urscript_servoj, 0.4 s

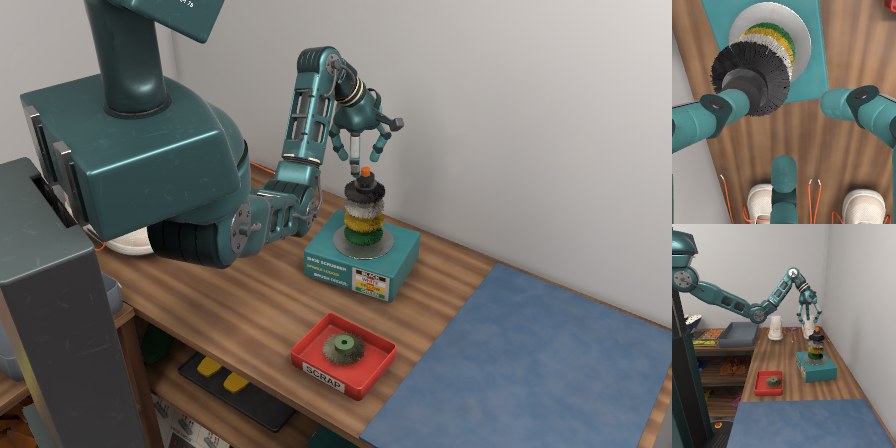R joints -37 52 87 -31 -103 -145, 561 287 1110, 9 5 -99, -97 25 -7, 53, tips 0 -34 153, 31 18 153, -30 17 153. Torso joints 704. Base. Camera -193 -639 1839, 48 64 -60, 80 -60 0
servoj([-0.6406, 0.9142, 1.5221, -0.5479, -1.8044, -2.5323])
rq_move(164)
set_thumb([0.000, -0.034, 0.153])
set_index([0.031, 0.018, 0.153])
set_middle([-0.030, 0.017, 0.153])
set_torso([0.704])
set_base([0.000, 0.000, 0.0000])

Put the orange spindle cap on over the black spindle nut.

servoj([-0.6629, 0.7449, 2.0138, -0.6020, -1.9650, -2.6441])
rq_move(133)
set_thumb([0.000, -0.044, 0.152])
set_index([0.038, 0.022, 0.152])
set_middle([-0.038, 0.022, 0.152])
set_base([0.000, 0.000, -0.0001])
